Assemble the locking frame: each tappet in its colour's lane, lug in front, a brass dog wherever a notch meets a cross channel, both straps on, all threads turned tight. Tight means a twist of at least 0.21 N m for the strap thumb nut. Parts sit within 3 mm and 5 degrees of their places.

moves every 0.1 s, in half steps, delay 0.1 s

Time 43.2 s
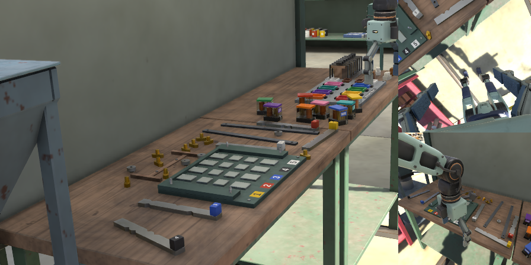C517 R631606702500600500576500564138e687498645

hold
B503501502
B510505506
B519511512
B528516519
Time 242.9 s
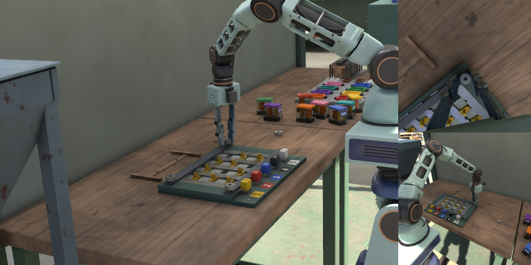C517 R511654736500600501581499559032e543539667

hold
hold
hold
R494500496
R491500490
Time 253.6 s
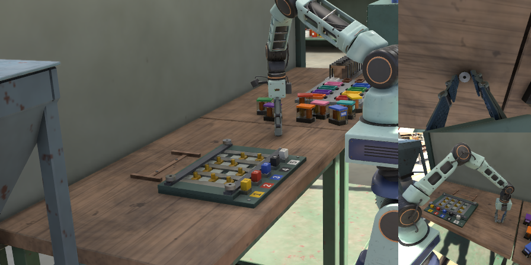C517 R560662779501600500514500599037e565541707

hold
R500500500500500500463
hold
hold
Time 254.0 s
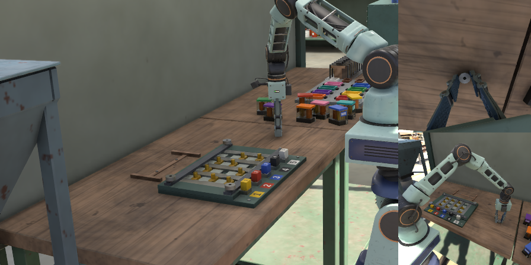C517 R560663779501600500514499599029e565542707

hold
hold
hold
R500482500
R500462496
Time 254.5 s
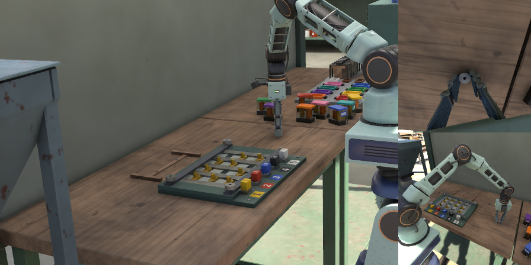C517 R560663779501600500514500599029e565542707

R497440478500492500500
R495432452500482500500
R491450420500472500500e506432436
R490476394500460500500e508436429
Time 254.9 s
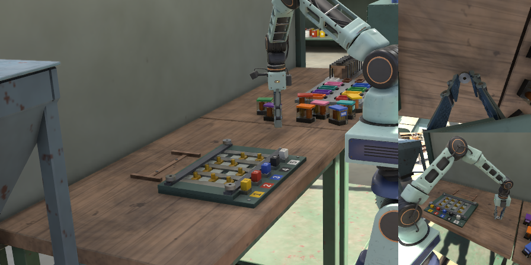C517 R559652774500600501507499600029e566532700

R487494385498456498500
R489500384498456498500
R489500384498456500500
R487500383498456500500
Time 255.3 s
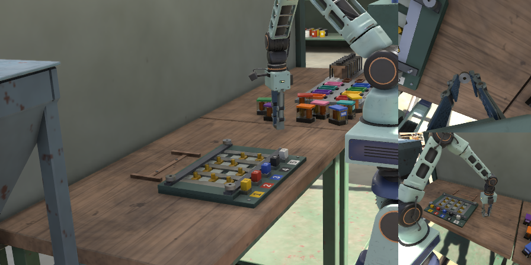C517 R557649749500600501476499597029e569519685

R487500387498458498500
R490500392498460498500e517470447
R491502408498468500500e514476457
R492506426498476500500
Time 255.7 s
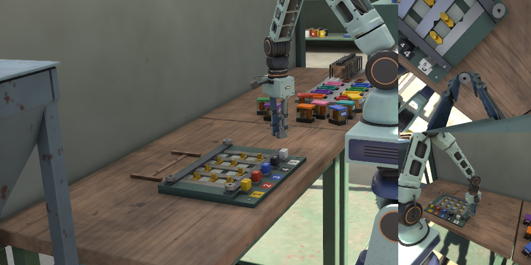C517 R554649724500600501446499584029e575510673

R495510450498486500500
R496512472
R499510488
R500504496
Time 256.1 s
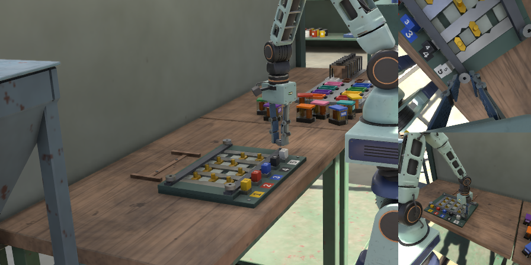C517 R553651712500600501436499577029e576508669

hold
hold
R500506502
R500512502500498500500
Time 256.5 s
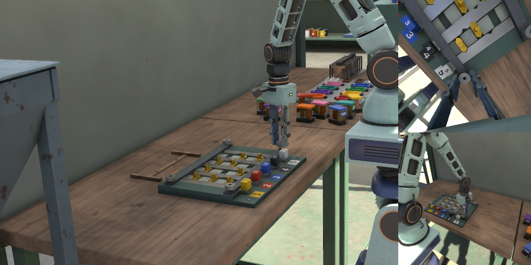C517 R553652712500600500436500577029e575508669

R498512500
R498508500
hold
R500506500
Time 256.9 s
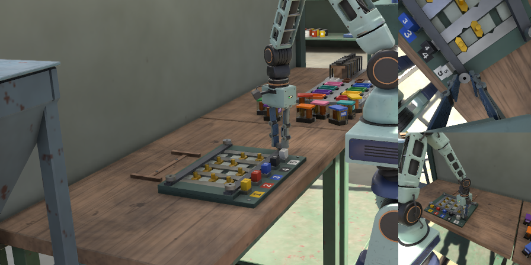C517 R553653712500600500436500577029e574509670

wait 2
R498506500500548500500
R498506500500598500500
R498506500500616498500e464516470
R498506500500616498500
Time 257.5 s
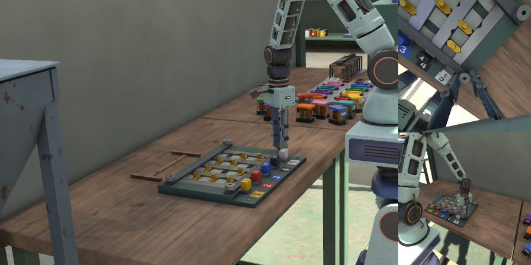C517 R553653712500600500467500594029e573510668

R498506500500616498500
R498506500500616500500e462520470
R498506500500616500500
R498506500500616498500
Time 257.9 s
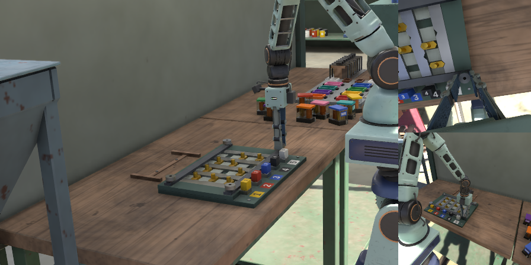C517 R553653712500600500551500586029e565513661

R498506500500618498500
R498506498500610500500e466526470
R498500498500568500500
R498494498
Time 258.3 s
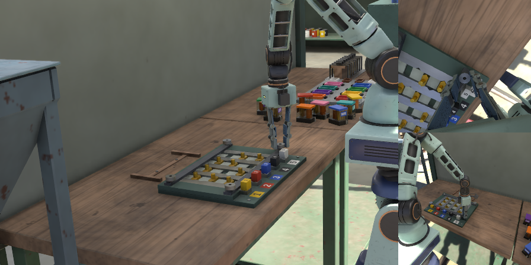C517 R553653712500600499598500518029e559517654

R498494498500504500500
hold
hold
R500500500
hold
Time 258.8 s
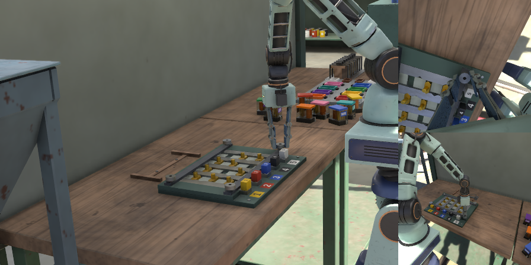C517 R553653712501600500600499508029e558518653

hold
hold
R500500498500500500510
R500500498500500500503
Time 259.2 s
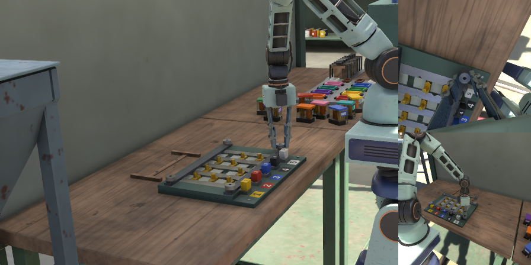C517 R553653712500600500600500508029e558518653

R496502498
R490506501
R488508495502498500500
R493506476
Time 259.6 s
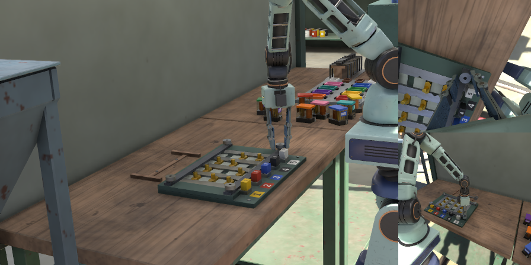C517 R552654712501600500600499508033e557519653

R500504466
R509502479
R514500501
R514500525
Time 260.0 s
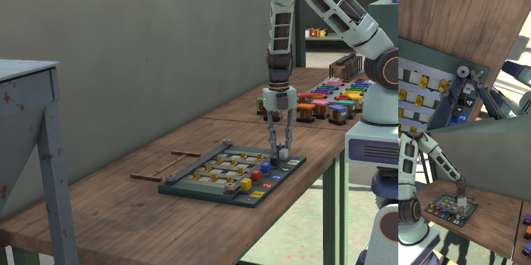C517 R553654707501600501600499509032e559517650

R506500538
R501500548
R496500542
R491500523
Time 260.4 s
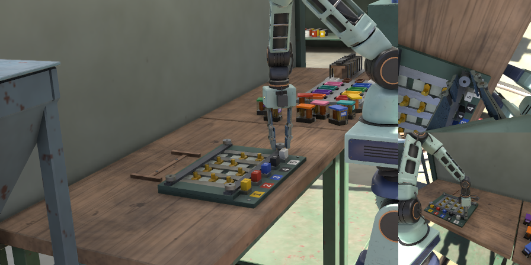C517 R553654715500600500600500509033e558518656

R484500497
R486500475
R496500460e506492470
R499500450e510488467
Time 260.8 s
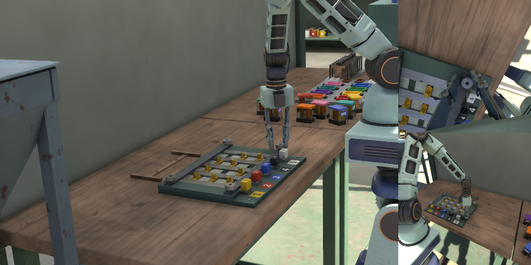C517 R552654714501600501600499508033e556520655

R504500458
R509500477
R514500503
R514500525
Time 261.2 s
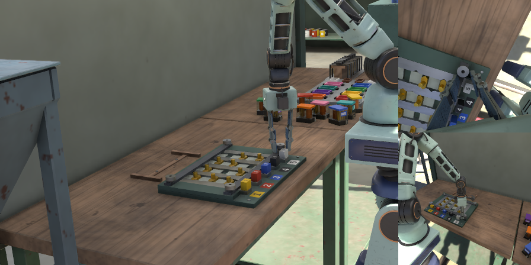C517 R553654707501600501600499509032e559517650

R504500540
R501500548
R496500542
R489500523
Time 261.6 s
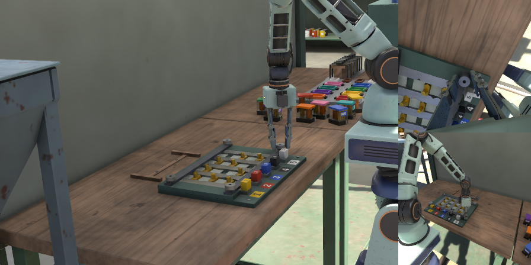C517 R553654716500600500600500509032e557519657

R486500499
R488500475
R496500460
R499500450e512488467
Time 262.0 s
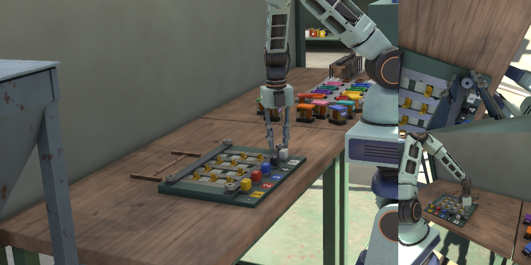C517 R552654713501600501600499508034e557519654

R502500458
R509500477
R514500501
R514500525
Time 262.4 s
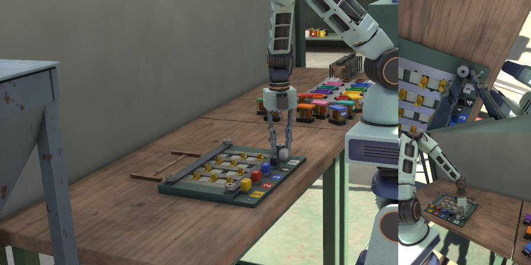C517 R553654707501600501600499509032e559517650

R504500540
R499500550
R496498542
R489498523
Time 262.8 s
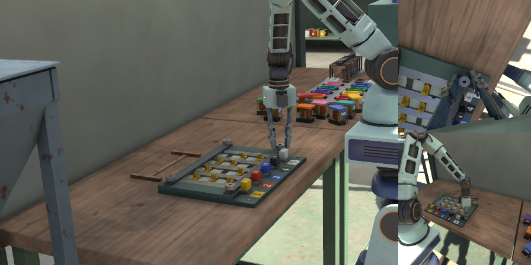C517 R553654715500600500600500509033e557519656

R486500497
R488502475
R496500460
R499500452e510488469
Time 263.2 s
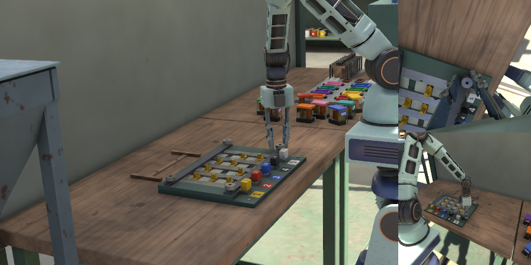C517 R552654714501600501600499508033e556520655

R502500458
R509500477
R514500501
R514500525
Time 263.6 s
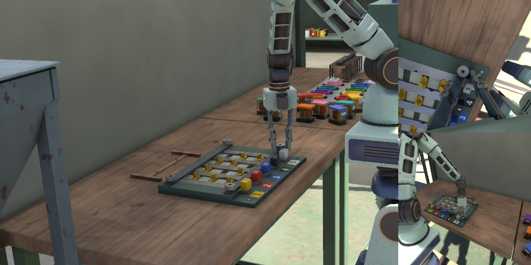C517 R554654708501600501600499509032e559517651

R504500540
R501500548
R496500542
R489500523
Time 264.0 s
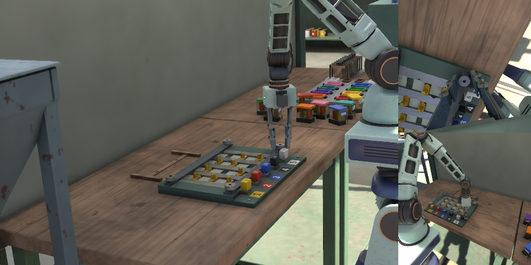C517 R553654715500600500600500509033e557519656

R486500499
R488500475
R496500460
R499500452
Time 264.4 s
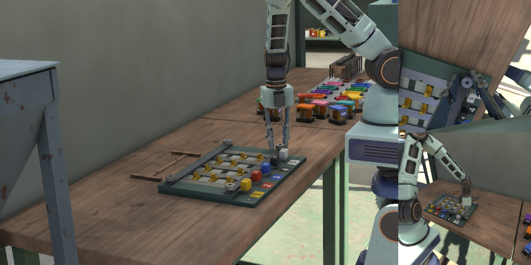C517 R552654714501600501600499508034e556520655

R502500458e513488475
R509500477
R512500501
R514500525
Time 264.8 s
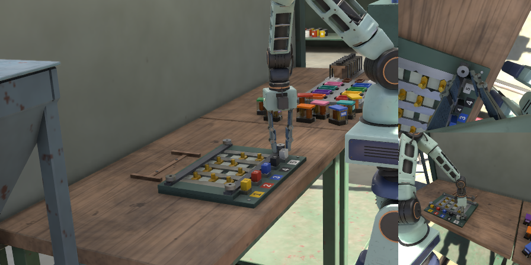C517 R553654707501600501600499509032e559517650

R504500538
R501500548
R496500542
R489500523
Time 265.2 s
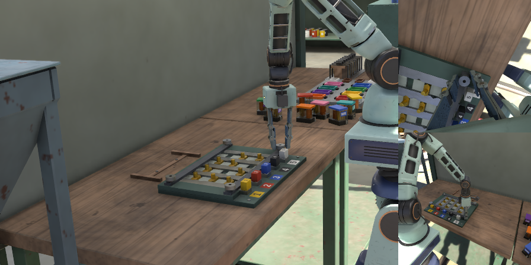C517 R553654715500600500600500509033e557519656

R486500499
R486500475
R496500460
R499500450
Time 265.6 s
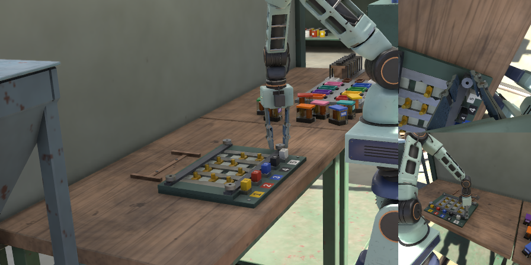C517 R552654714501600501600499508034e556520655

R502500458e513486475
R509500477e509492489
R514500501e504496506
R514500525
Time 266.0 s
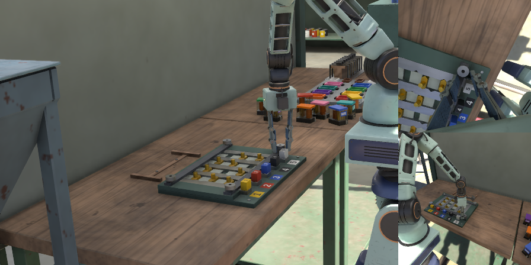C517 R554654708501600501600499509032e559517651

R506500540
R501500550
R496498542
R489498523
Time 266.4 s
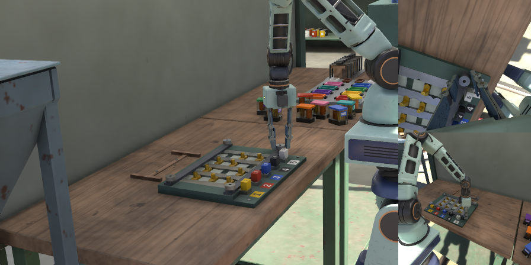C517 R553654715500600500600500509033e557519656

R486500497
R488502475
R496500468
R503500476
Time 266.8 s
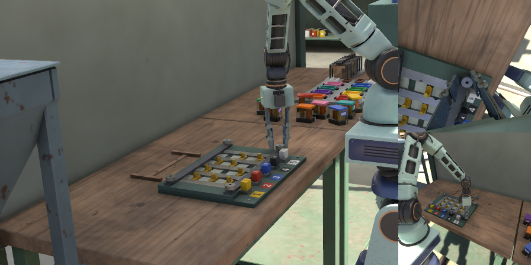C517 R552654714501600501600499508033e556520655

R505500490
R504500498
hold
hold
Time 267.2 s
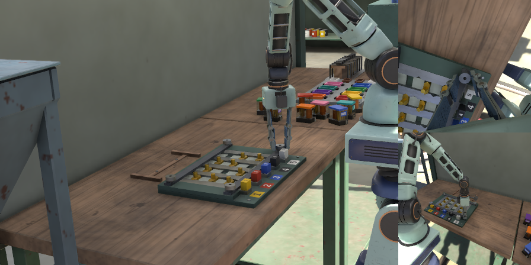C517 R553654712501600501600499508032e558518654

R492500498
R486500495
R493500480
R500500466
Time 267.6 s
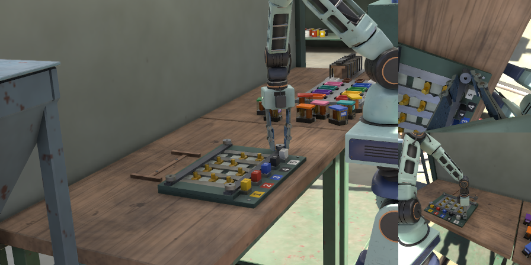C517 R552654712501600501600499508034e557519653

R506498472
R514498493e506494498
R513500519
R508502536
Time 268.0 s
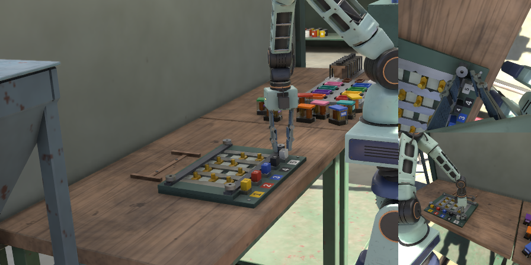C517 R554654708500600501600499509032e559517651

R501502548
R499500546
R494500528
R486500507
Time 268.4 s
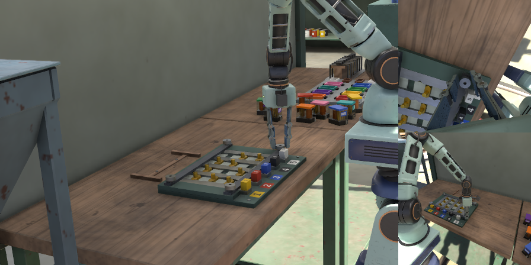C517 R553654716500600500600500508032e557519656

R485500481
R492500464
R499500452
R501500454
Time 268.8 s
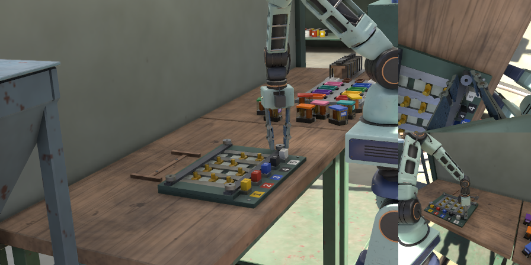C517 R552654712501600501600499508034e556519654

R506500472
R514500493
R515500519
R508500536e489512523
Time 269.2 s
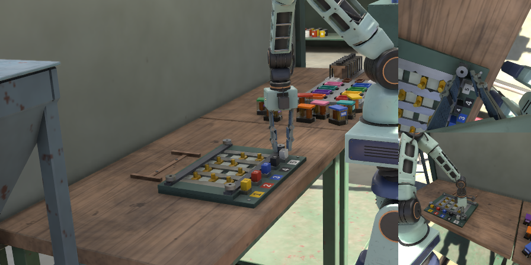C517 R554654708500600501600499509032e559517651

R501500548e483518523
R499500546e483518521
R494500528
R486500507
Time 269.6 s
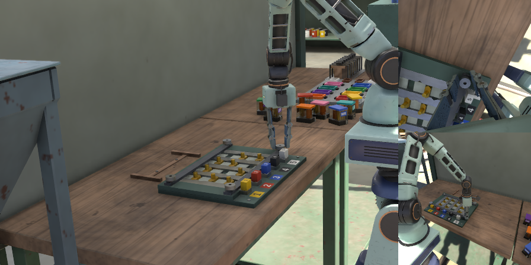C517 R553654716500600500600500509032e557520656

R485500481
R492500464
R499500452
R501500454
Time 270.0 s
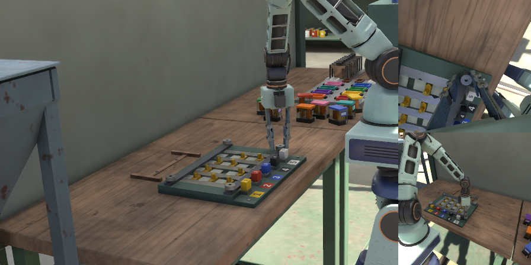C517 R552654712501600501600499508034e556520654

R506500472
R514500493
R513500519
R508500536
